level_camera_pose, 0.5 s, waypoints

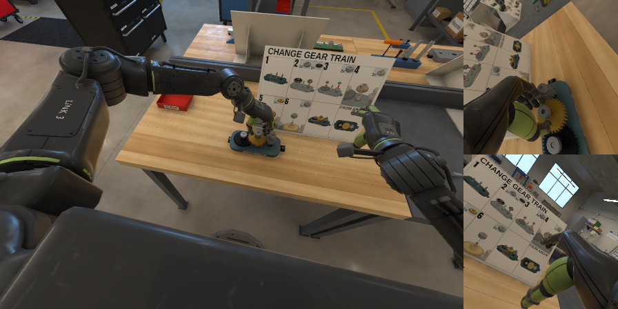R 354 390 318, 14 86 49, 24 -51 83, 96, tips 15 -12 123, 23 106 124, 6 106 125, -10 40 66, -21 39 60. L 99 490 400, 0 100 0, -100 0 -6, 33, tips 15 -23 124, 21 -71 125, 4 -70 125, -12 -72 122, -28 -73 110. Base. Head 12 58. Camera 568, 0 85 53, 100 0 0
R588597329514586549524449583096t500500500i500500500m500500500r500500500l500500500 L525622350500600500400500494033t500500500i500500500m500500500r500500500l500500500 B500500500 E500500

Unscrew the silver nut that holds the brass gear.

R588598329 L525623350500600500419500558026t500498500i500501500m501500500r500506500l500506500
